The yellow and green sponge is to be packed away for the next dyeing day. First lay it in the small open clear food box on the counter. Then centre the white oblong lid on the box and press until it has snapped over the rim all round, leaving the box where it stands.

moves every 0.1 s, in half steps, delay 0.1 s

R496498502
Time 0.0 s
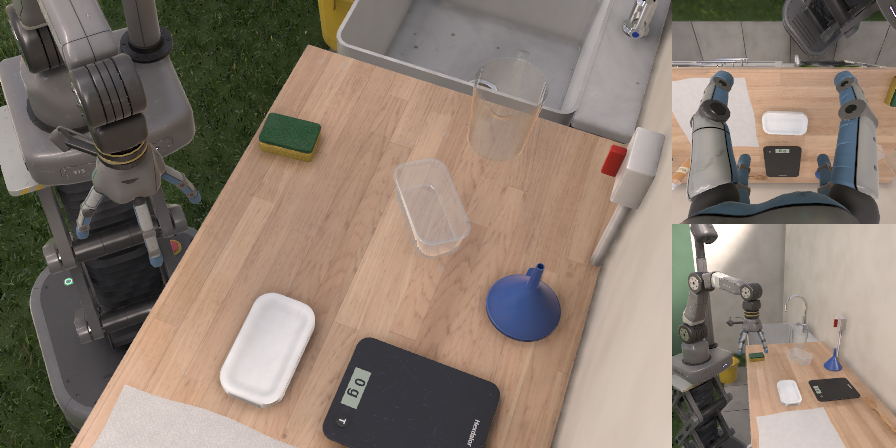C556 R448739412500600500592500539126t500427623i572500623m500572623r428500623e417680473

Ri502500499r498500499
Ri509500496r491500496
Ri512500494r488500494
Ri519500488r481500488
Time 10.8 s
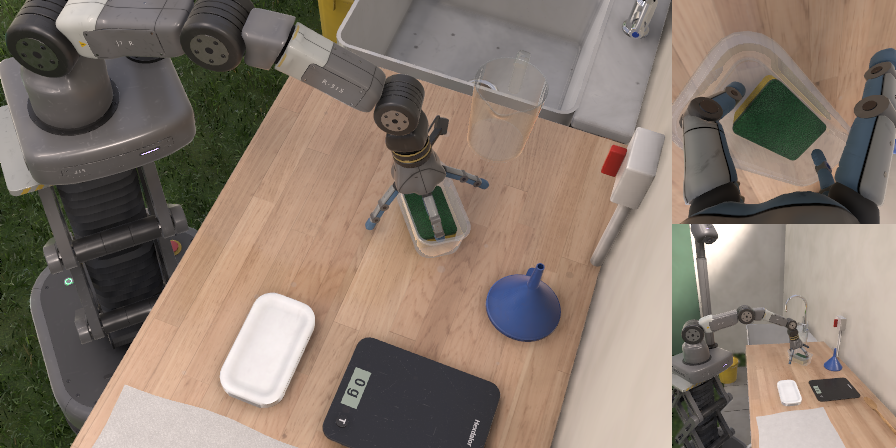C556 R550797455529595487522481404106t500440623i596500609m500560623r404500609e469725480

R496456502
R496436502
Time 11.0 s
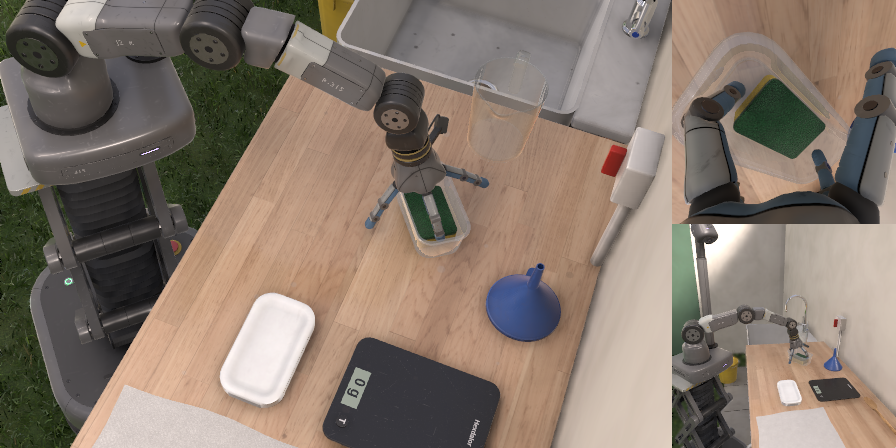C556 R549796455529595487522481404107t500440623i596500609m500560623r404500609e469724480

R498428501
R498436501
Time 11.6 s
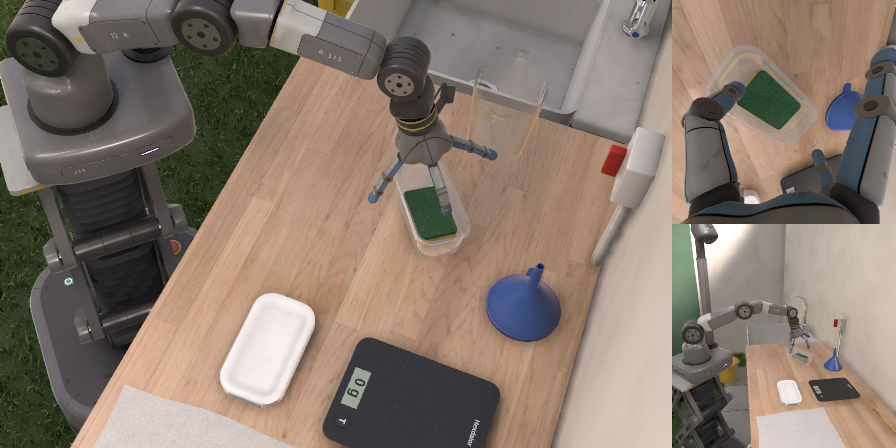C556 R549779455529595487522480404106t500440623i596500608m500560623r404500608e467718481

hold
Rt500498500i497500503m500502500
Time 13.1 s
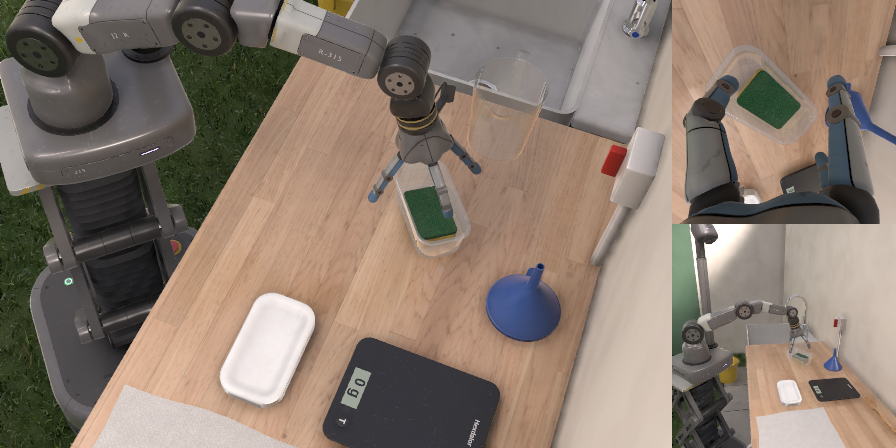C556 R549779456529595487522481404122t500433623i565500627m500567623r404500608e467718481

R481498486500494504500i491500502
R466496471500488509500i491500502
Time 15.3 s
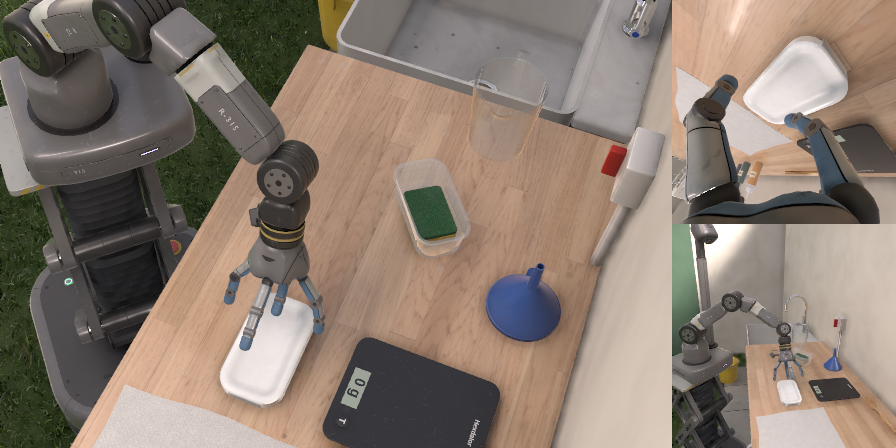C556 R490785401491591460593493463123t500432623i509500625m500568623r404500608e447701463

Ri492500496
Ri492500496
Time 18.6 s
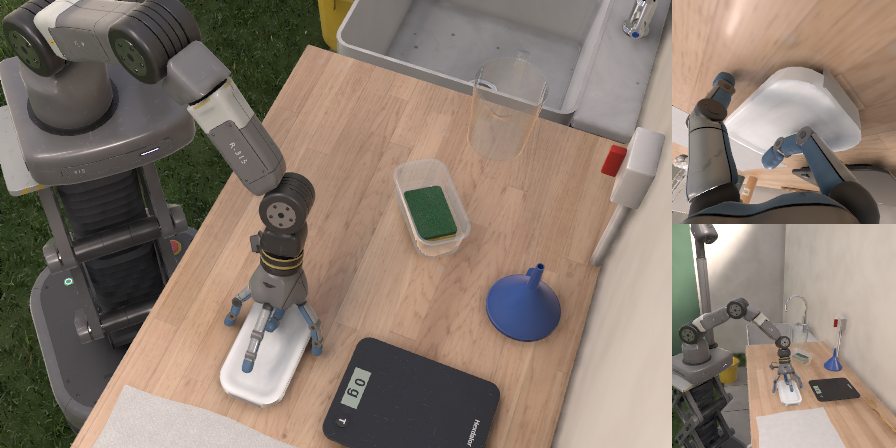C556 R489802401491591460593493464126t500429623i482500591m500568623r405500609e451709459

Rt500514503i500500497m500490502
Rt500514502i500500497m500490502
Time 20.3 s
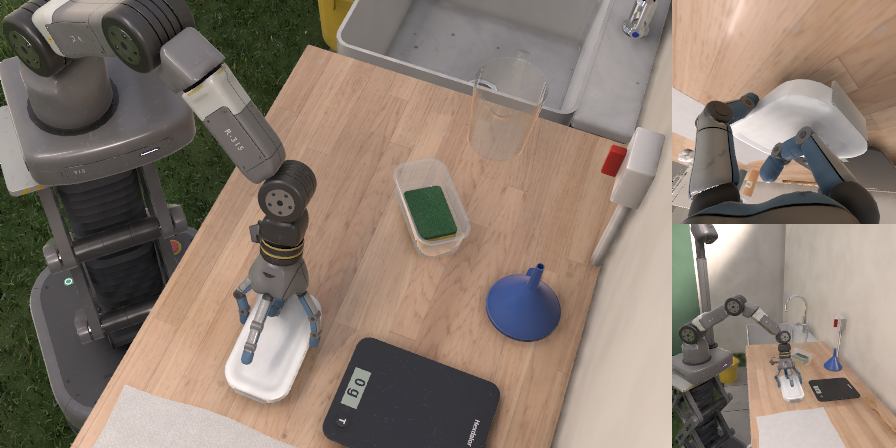C556 R490793401491591460593493464093t500456625i483500579m500562624r405500609e449705461

R539430544498490501500
R553456562497486499500
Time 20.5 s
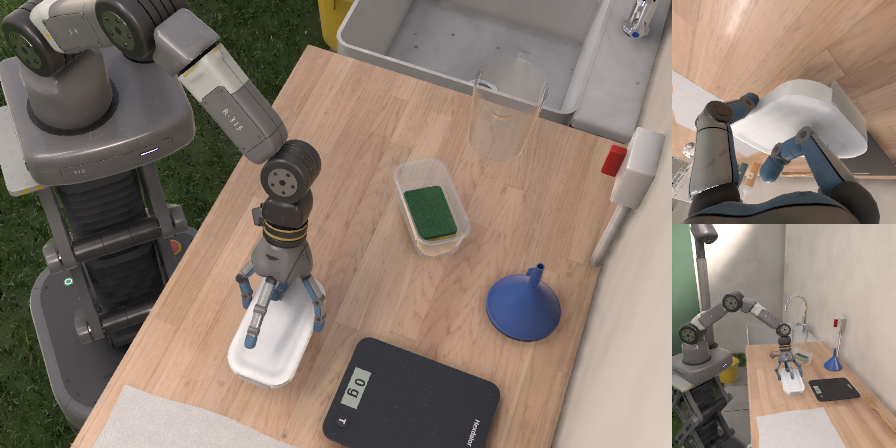C556 R492784404492591460594493465093t500456625i483500579m500562624r405500609e448701464

R562478573497482499500
R566492576497478497500
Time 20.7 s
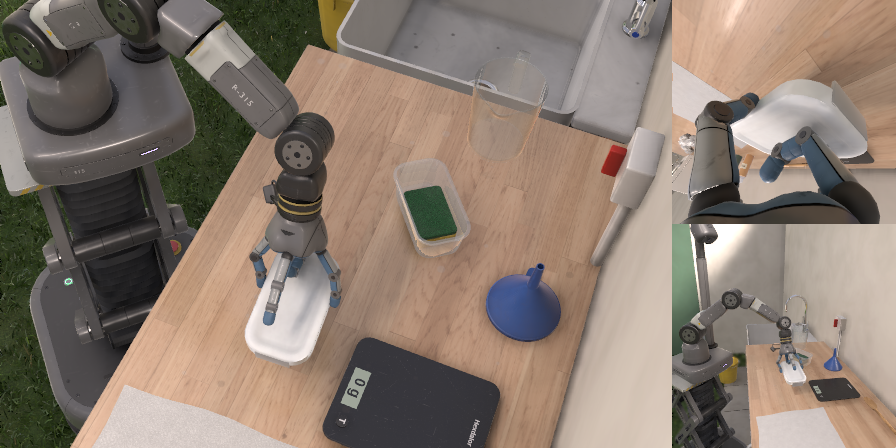C556 R498779410494591459595493470093t500456625i483500579m500562624r405500609e449699468

R566498576497478497500
R565498579497476497500
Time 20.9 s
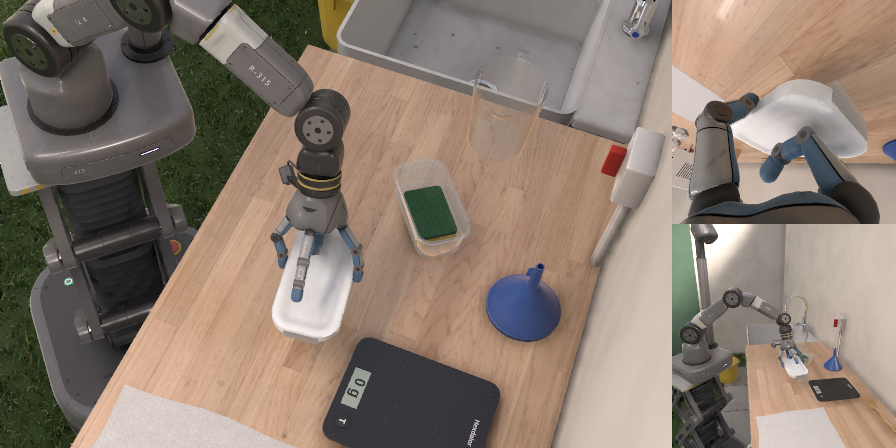C556 R506778419498590457597492478093t500456625i483500579m500562624r405500609e451699473

R565498579497476497500
R567498578497476497500
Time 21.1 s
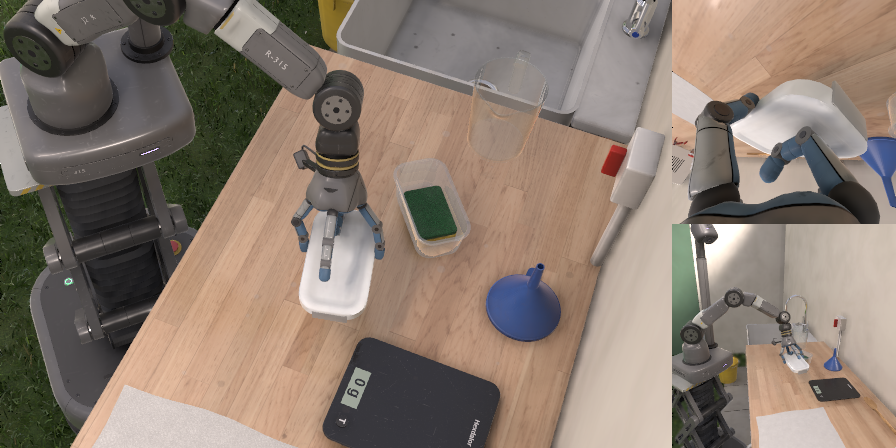C556 R514778427503590456599491487093t500456625i483500579m500562624r405500609e454700477

R566498576497476497500
R566498576497476497500
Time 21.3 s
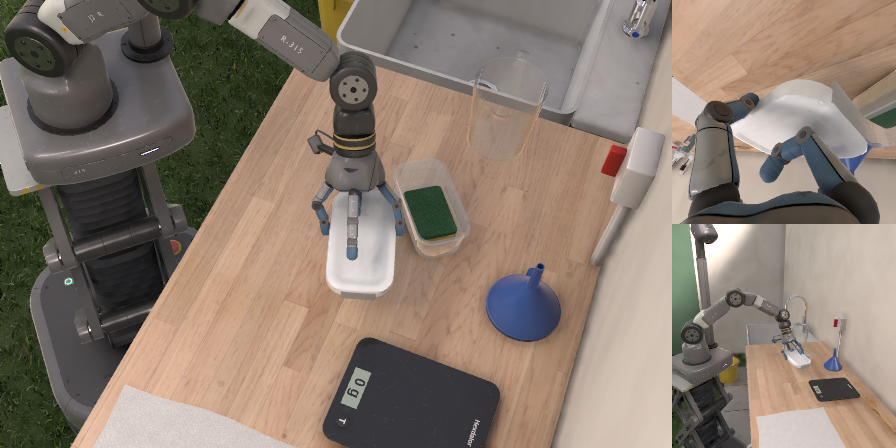C556 R521778436507589455599490496093t500456625i483500579m500562624r405500609e457701481

R563498575496476495500
R563498575498478494500
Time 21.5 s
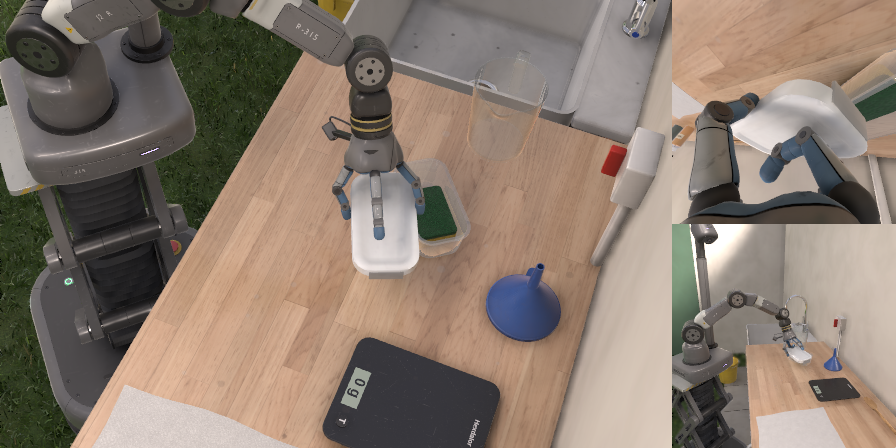C556 R529779444512588455599489505093t500456625i483500579m500562624r405500609e460704485

R558500569498478496500
R548506555498482496500
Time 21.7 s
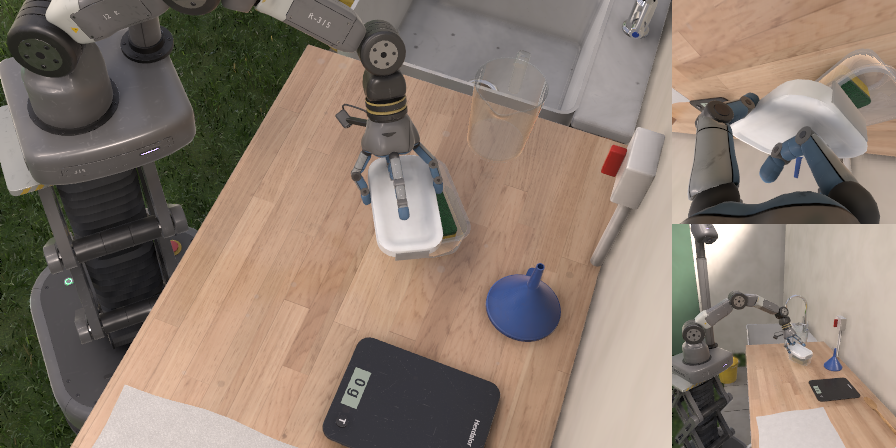C556 R537779452517588455598488514093t500456625i483500579m500562624r405500609e462707488

R533512540498486496500
R519516524498488496500
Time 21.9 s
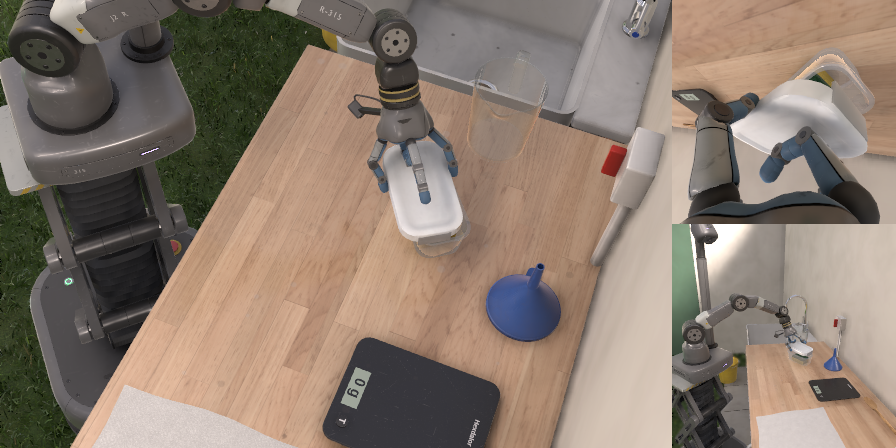C556 R543779458521587456597487521093t500456625i483500579m500562624r405500609e465710491

R507512512499492498500
R500504504
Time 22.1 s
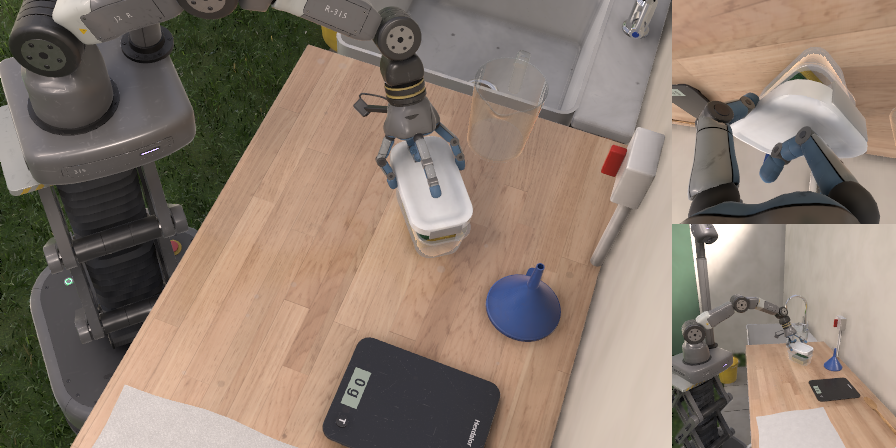C556 R545782461524586456596486526093t500456625i483500579m500562624r405500609e466712492

hold
hold
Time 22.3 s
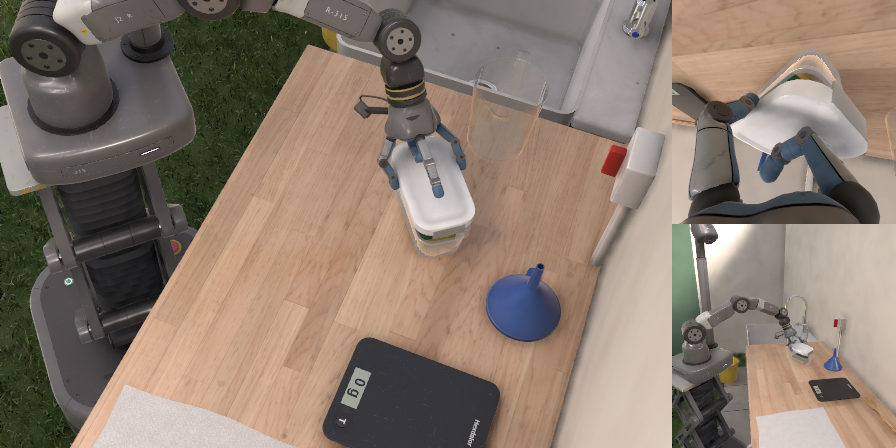C556 R546782462525586456595486527093t500456625i483500579m500562624r405500609e466713492

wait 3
R496502500497500499500
R496506500495500498500
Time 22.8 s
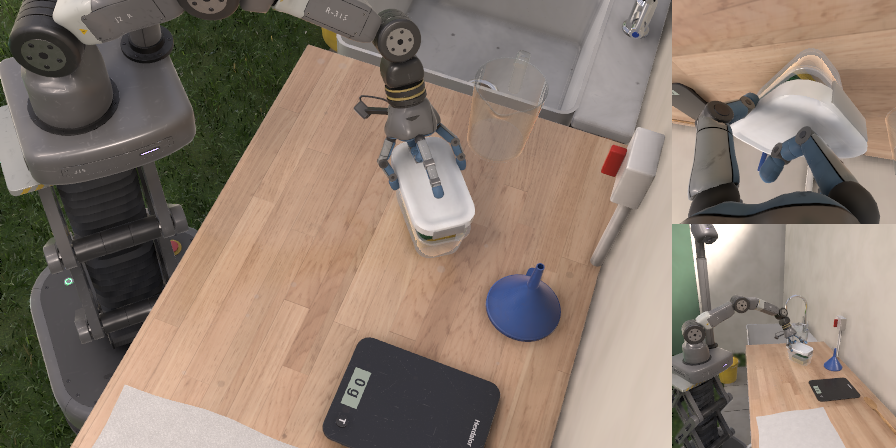C556 R546783462525586456595486527093t500456625i483500579m500562624r405500609e466712492

R496508500492500497500
R496508500492500497500
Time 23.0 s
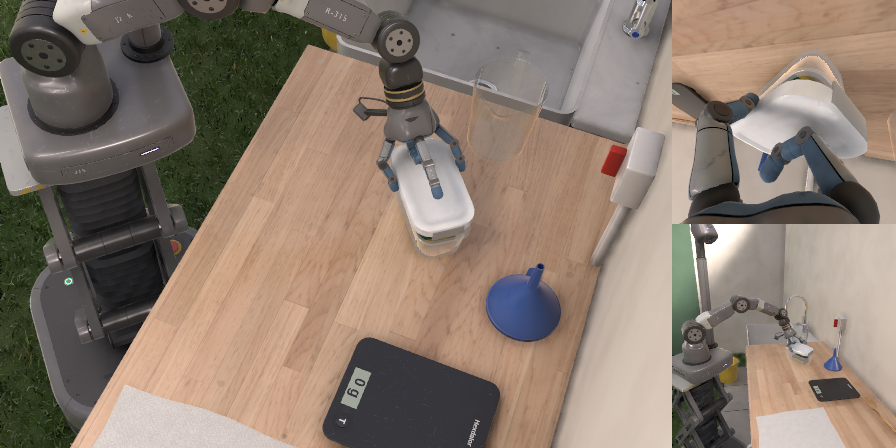C556 R546783462525585455595486527093t500456625i483500579m500562624r405500609e466712493

R496508500494500496500
R496508500
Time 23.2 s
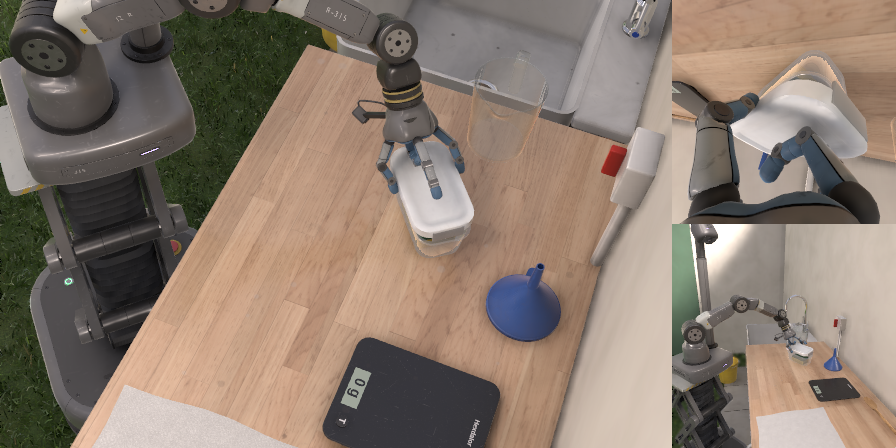C556 R546785462526584452595486528093t500456625i483500579m500562624r405500609e466713493

R498508501
R498508501
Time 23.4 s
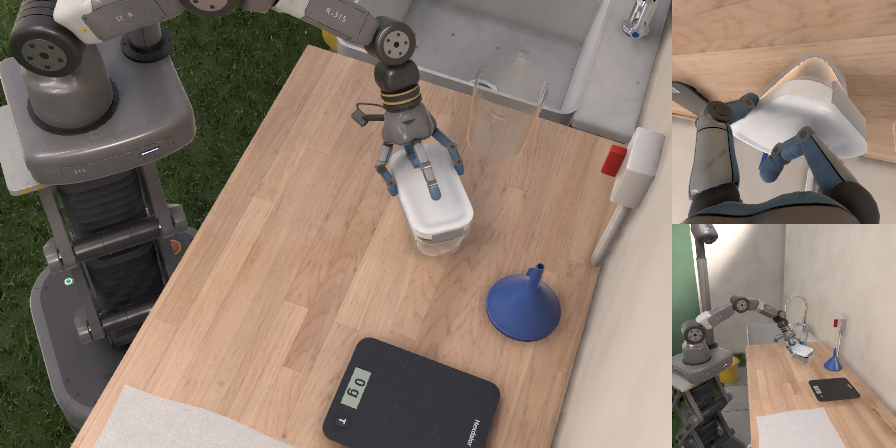C556 R545786461527583451595485528093t500456625i483500579m500562624r405500609e466712494

R498508501
R497508499
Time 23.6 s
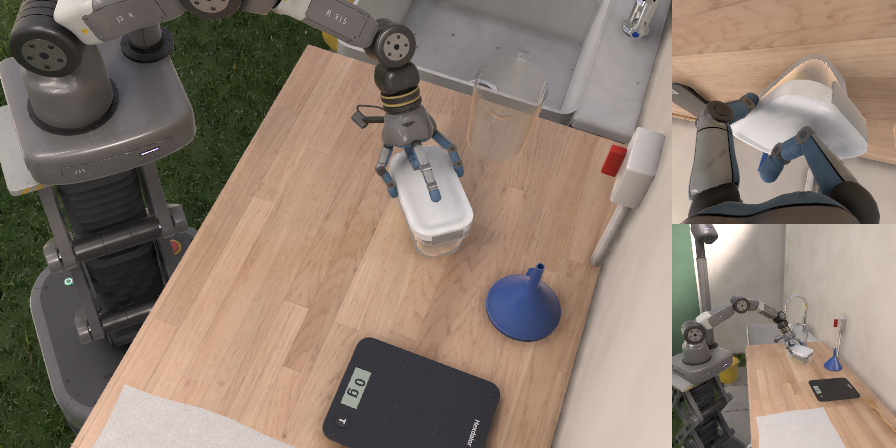C556 R546787461527583451595485528093t500456625i483500579m500562624r405500609e467713494

R499506498
R503500497
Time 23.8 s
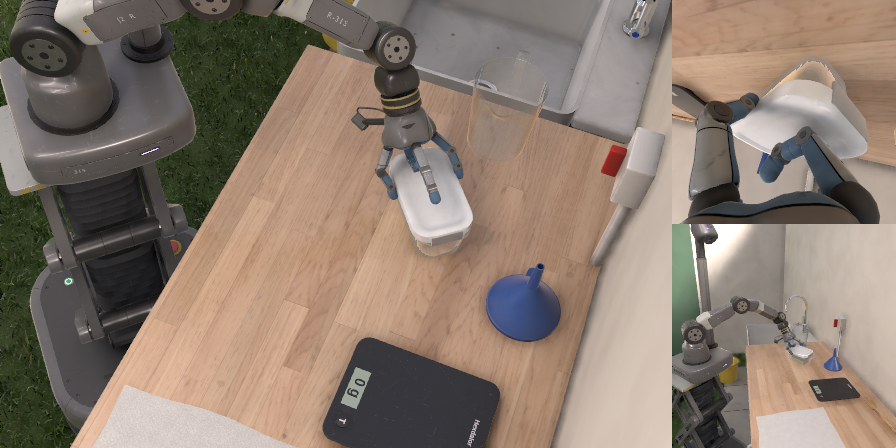C556 R546788461527583451595485528093t500456625i483500579m500562624r405500609e467714493

R505498496
R505498496
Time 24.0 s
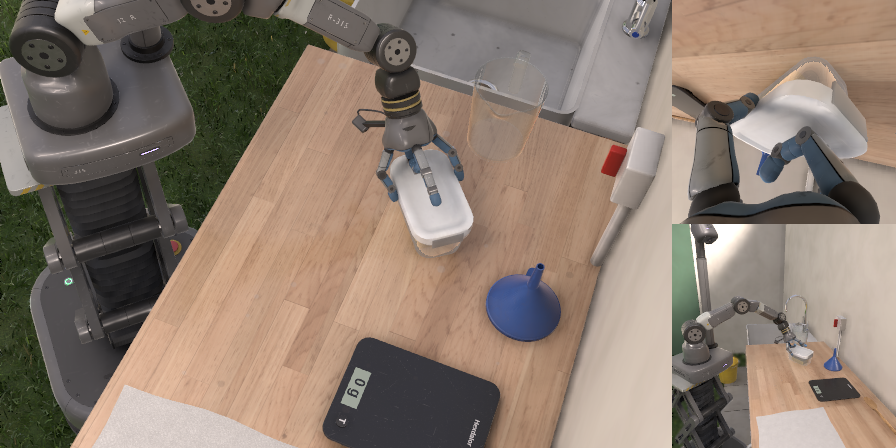C556 R546789461527583451595485528093t500456625i483500579m500562624r405500609e467715493

R504498498
R502498499500500504500
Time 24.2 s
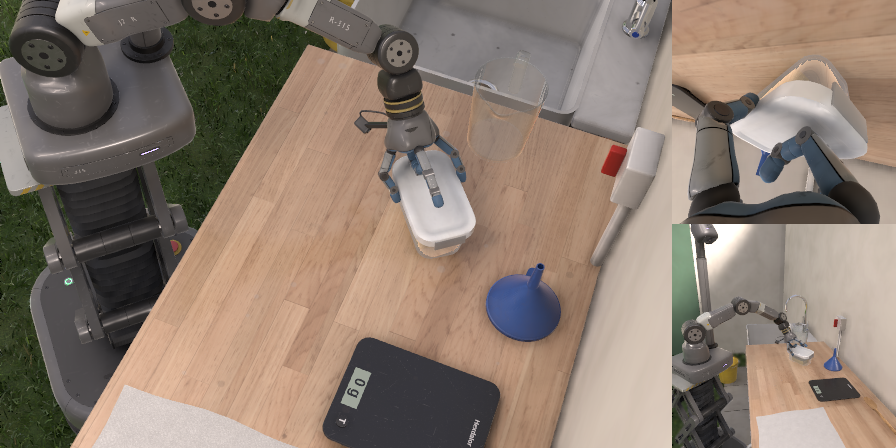C556 R547789460527583451595485528093t500456625i483500579m500562624r405500609e468716493

R500502500501500508500
R500504500502500510500
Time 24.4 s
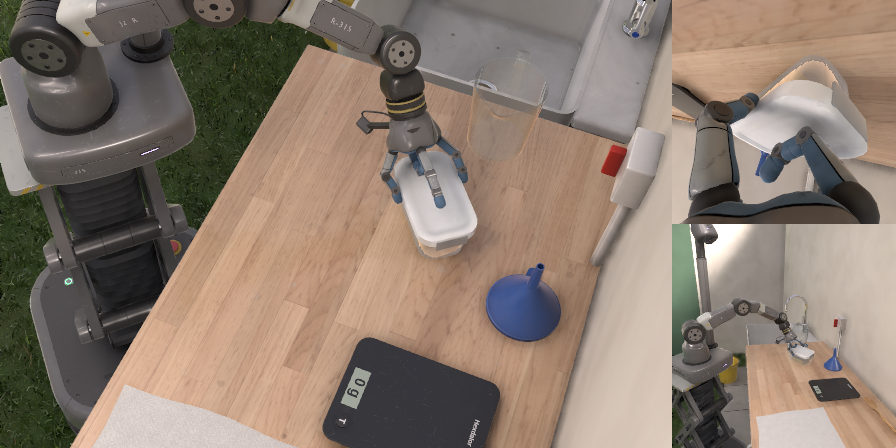C556 R547789460527583451595486528093t500456625i483500579m500562624r405500609e468717493

R500506500502500510500
R498508501
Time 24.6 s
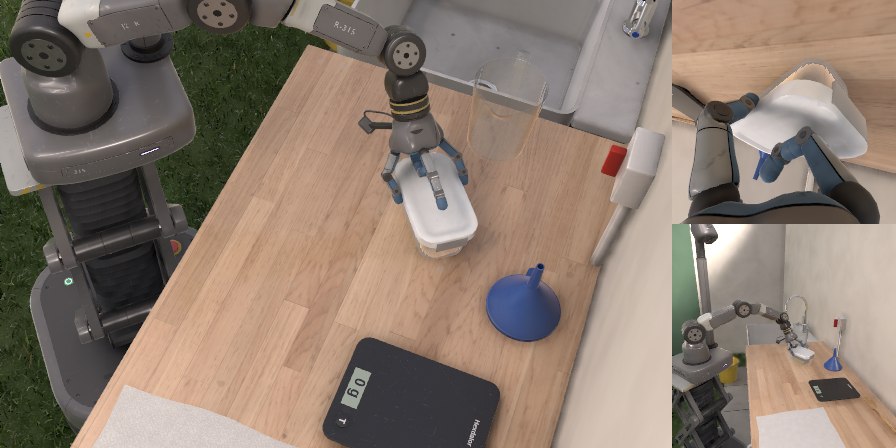C556 R548790460523585452596490528093t500456625i483500579m500562624r405500609e469720493

R497508499501500502500
R496508500
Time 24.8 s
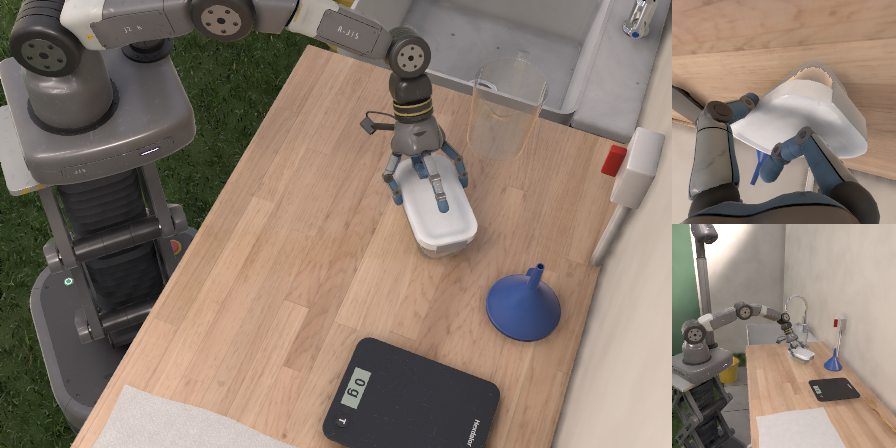C556 R548791460520586452596492527093t500456625i483500579m500562624r405500609e470723493

R496512502
R498516501
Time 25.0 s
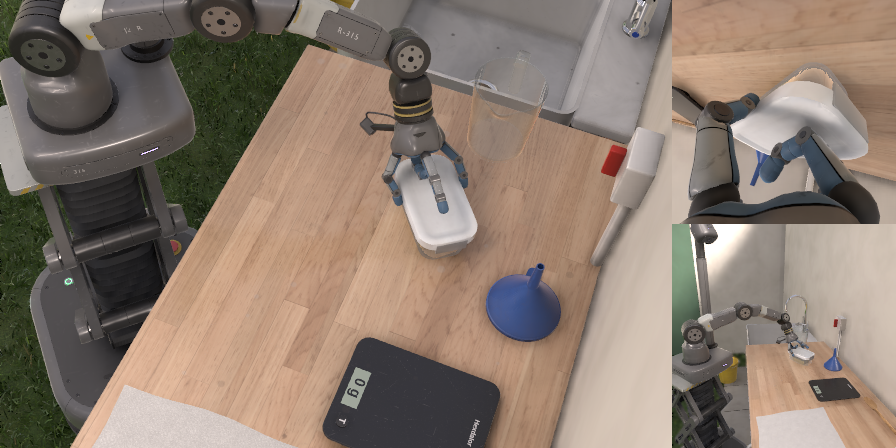C556 R548791460520586453596493527093t500457625i483500579m500563624r405500609e470723492

R498518501
R498518501
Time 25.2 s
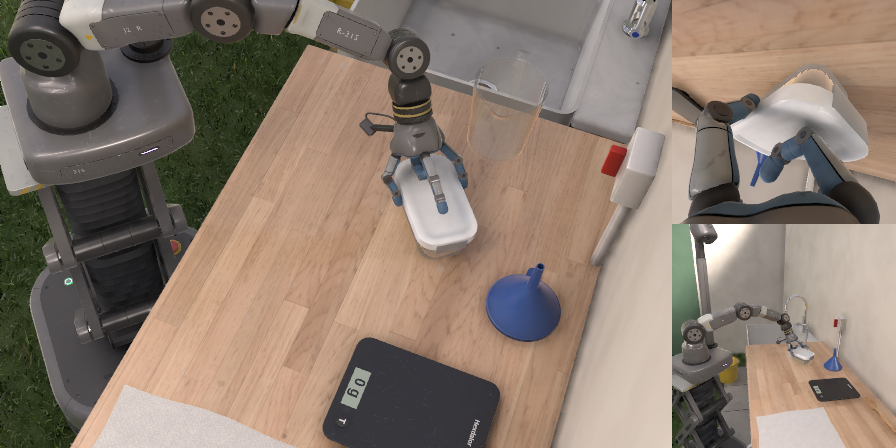C556 R548792460520586452596492527093t500457624i483500579m500563624r405500609e471724492

Rt500504497
hold
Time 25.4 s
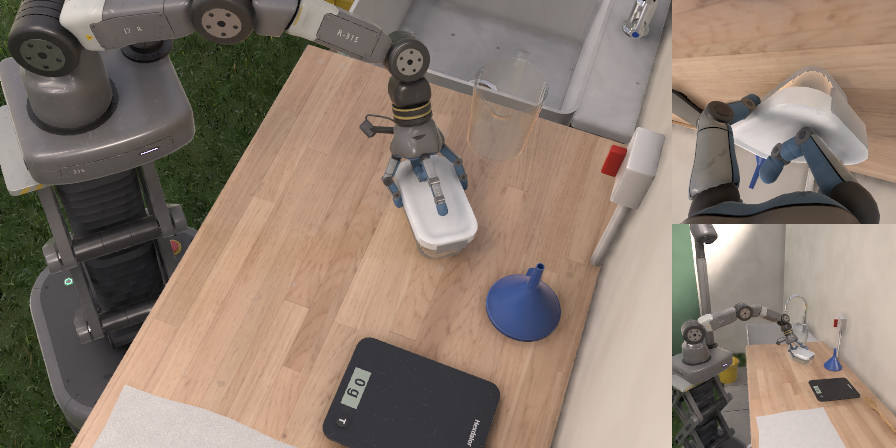C556 R548793460521586453596492527092t500458625i482500578m500563624r405500609e471724492

Rt500504497i501500502
Rt500509497i502500503
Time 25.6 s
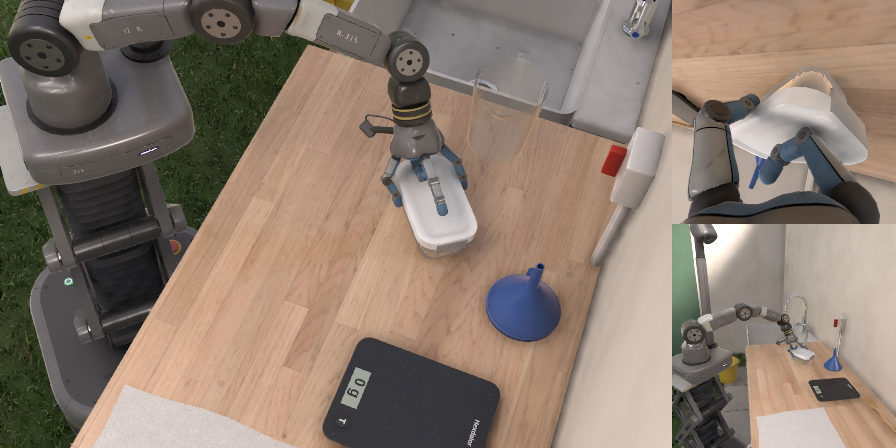C556 R548793460521586453596492528092t500457623i482500578m500562624r405500609e471724492

Rt500513497i502500505
R495516498t500515498i503500505
R495520498
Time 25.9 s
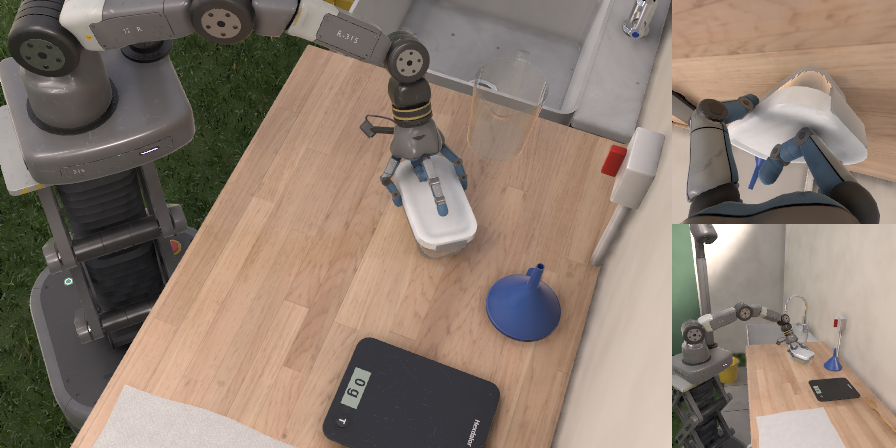C556 R548793460521586454596491528092t500457622i482500578m500562624r405500609e471724492

R496526500t500504501i501500500
R497530499t500506502i502500501
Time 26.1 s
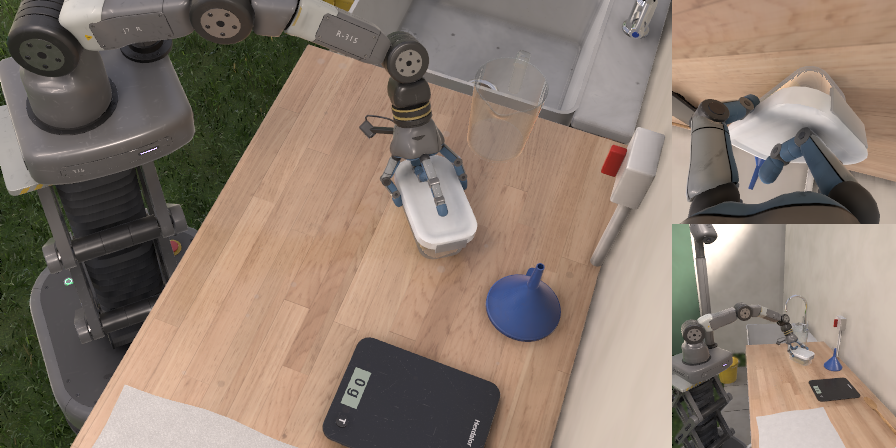C556 R548793460522586454596491528091t500458622i482500579m500562624r405500609e471724492

R497530497t500508502i503500503
Rt500510501i503500503
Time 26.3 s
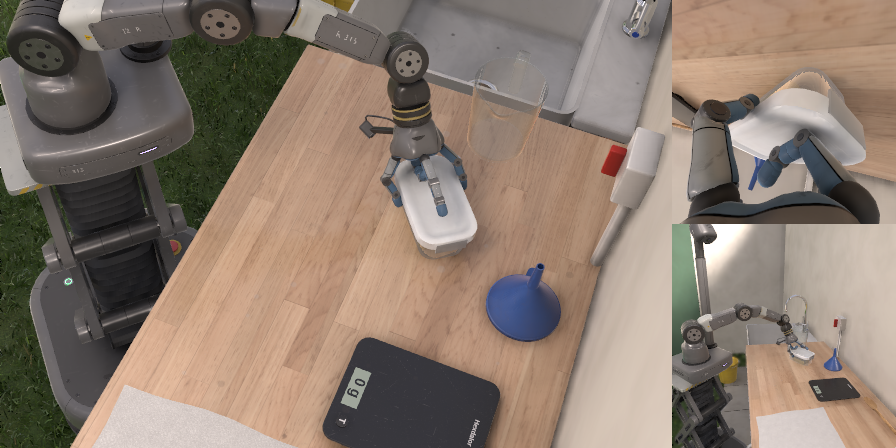C556 R548793461522586454596491527092t500457623i481500576m500562624r405500609e471725492

Rt500513499m500485502
Rt500514497i503500505
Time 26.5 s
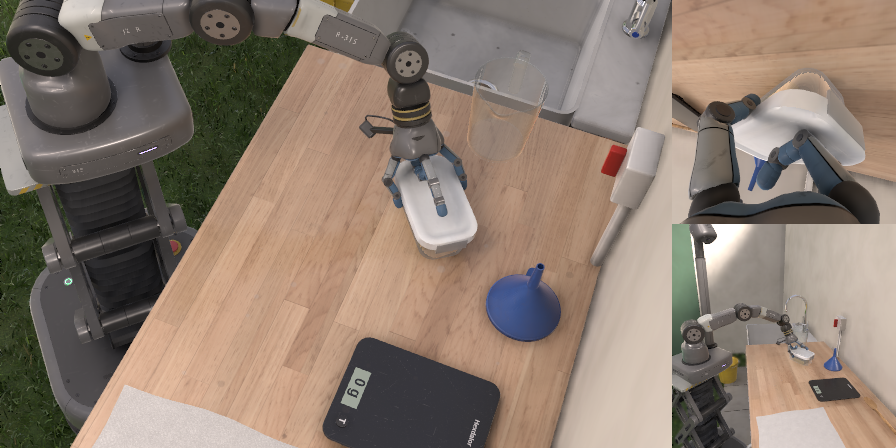C556 R548794461521586454596491527091t500458625i481500574m500562624r405500609e471725492

hold
R496530495
hold
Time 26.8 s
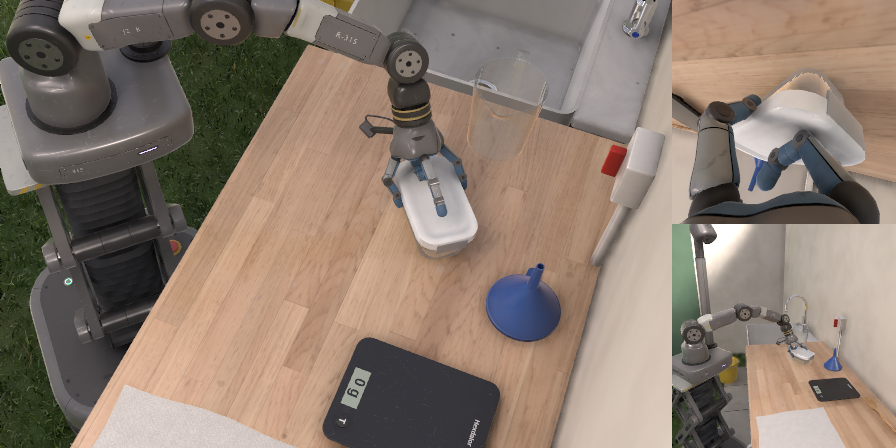C556 R548794461521586454596491527091t500459625i481500574m500563624r405500609e471725492

R498532494
R498534494
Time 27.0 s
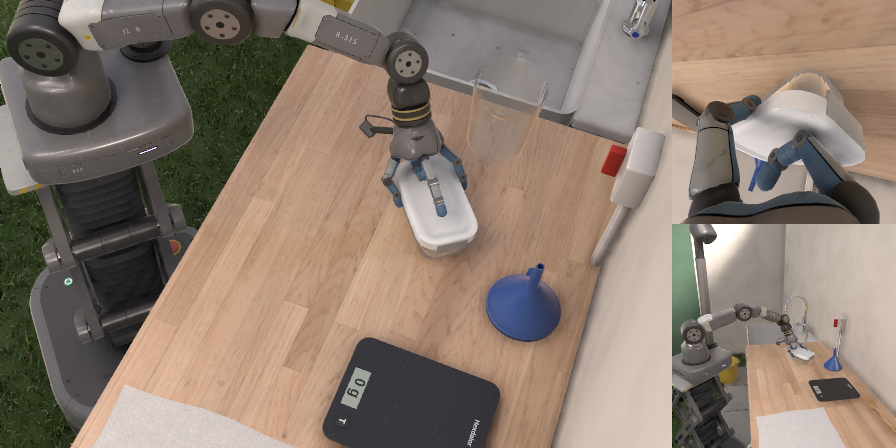C556 R548794461521586454596491527090t500459624i480500574m500563624r405500609e471725492

R498534494
hold
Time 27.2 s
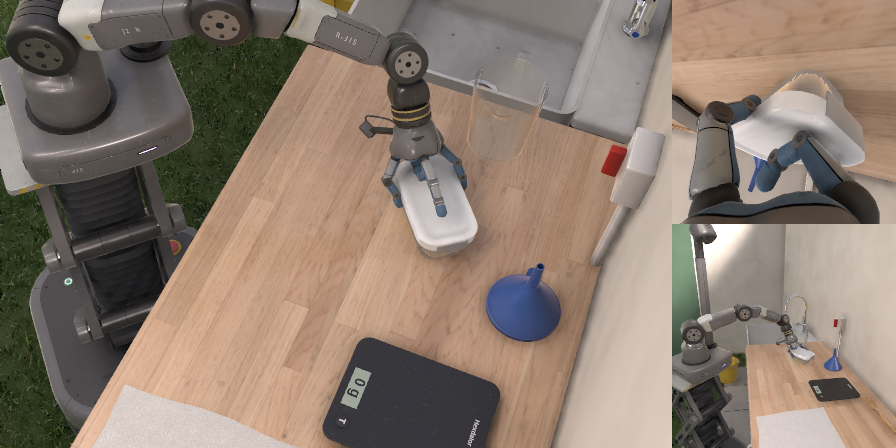C556 R548794461522586455596490527090t500459624i480500573m500563624r405500609e471725492

hold
R498524494
R498516494
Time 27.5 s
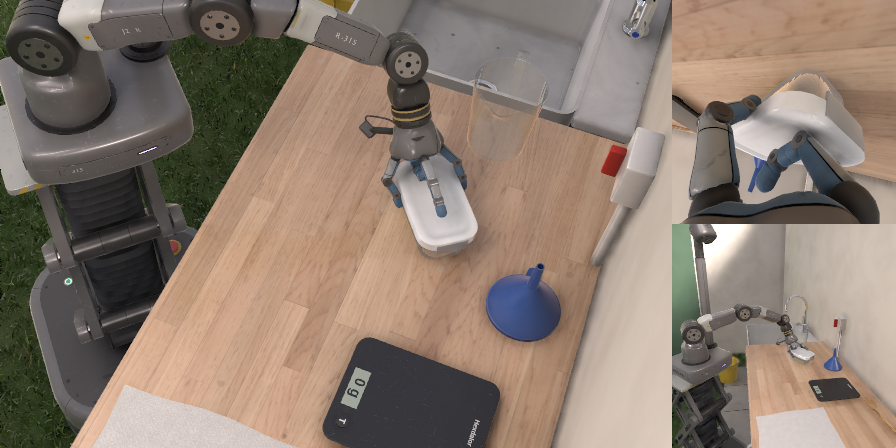C556 R548794461521587455596490527090t500459624i480500574m500563624r405500609e471725492

R498514494
Rt500502498
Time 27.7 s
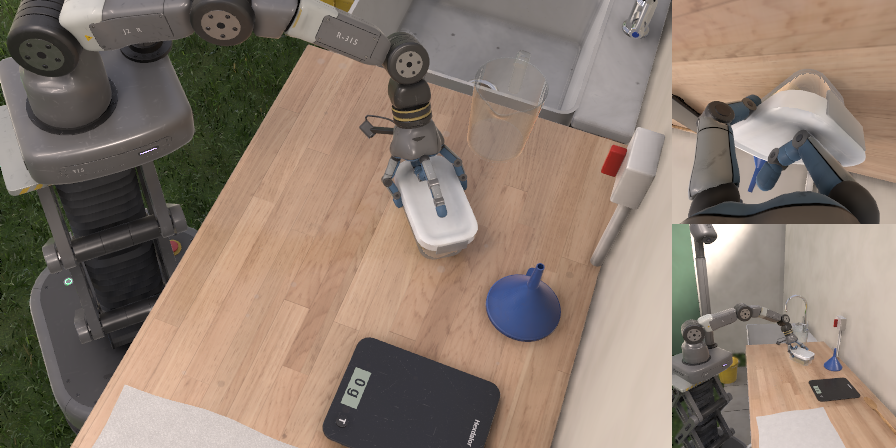C556 R548794461521587455596491527091t500459624i480500574m500563624r405500609e471725492

Rt500503497i503500506
hold
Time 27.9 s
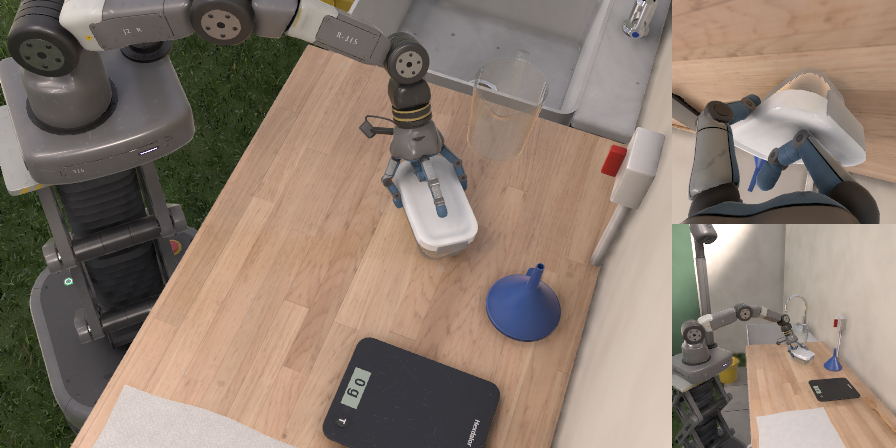C556 R548794461521586454596491527092t500458624i480500574m500563624r405500609e471725492

Rt500507497i502500507
Rt500491499m500500501
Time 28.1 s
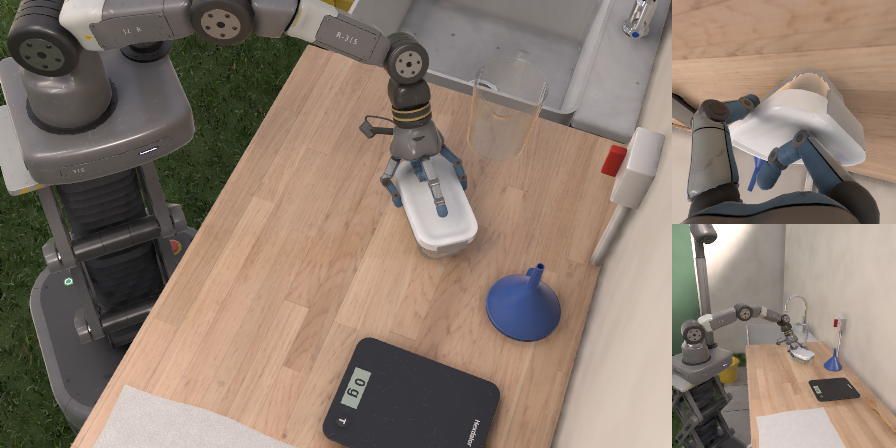C556 R548794460521586454596491528092t500457622i480500575m500562624r405500609e471724492

Rt500485499m500501501
Rt500485499i503500504
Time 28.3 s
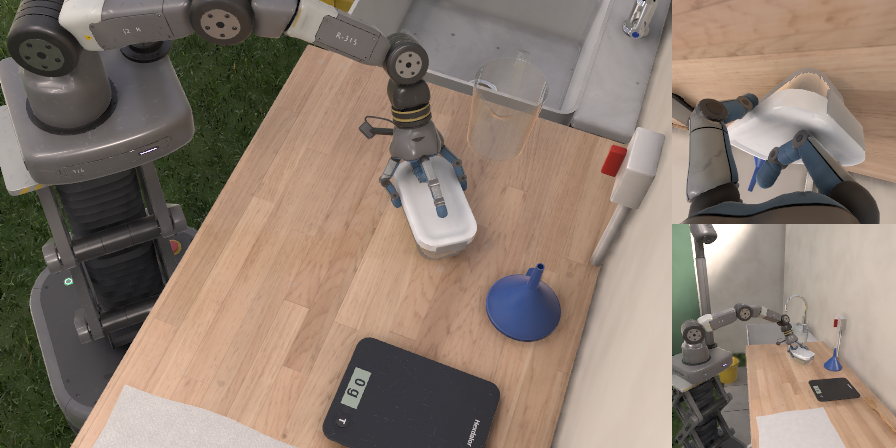C556 R548794460521586454596491528097t500454622i479500577m500563624r405500609e471724492

Rt500491500i504500502m500501501
Rt500497501m500501500
